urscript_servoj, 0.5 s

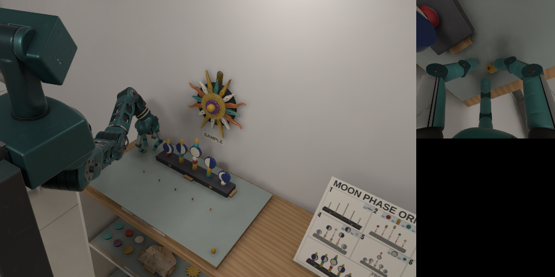R joints -27 55 50 -41 -102 -99, 612 196 50, 1 0 -100, -44 90 0, 33, tips 0 -25 152, 21 12 152, -22 13 152. Torso joints 595. Base. Camera -302 -552 952, 72 37 -58, 50 -86 8
servoj([-0.4786, 0.9677, 0.8728, -0.7204, -1.7853, -1.7249])
rq_move(198)
set_thumb([0.000, -0.025, 0.152])
set_index([0.021, 0.012, 0.152])
set_middle([-0.022, 0.013, 0.152])
set_torso([0.595])
set_base([0.000, 0.000, 0.0000])

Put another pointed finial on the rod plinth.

servoj([-0.4933, 0.8798, 1.0856, -0.6885, -1.6816, -2.0522])
set_thumb([0.000, -0.024, 0.152])
set_index([0.021, 0.013, 0.152])
set_middle([-0.021, 0.013, 0.152])
set_base([0.000, 0.000, -0.0003])
